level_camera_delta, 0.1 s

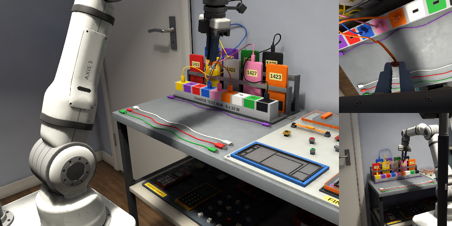R 119 178 1001, -9 99 11, 38 14 -91, 11. Base. Camera 1152, -2 34 94, 100 7 0

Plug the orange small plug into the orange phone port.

R541479479505494483489 B500500500
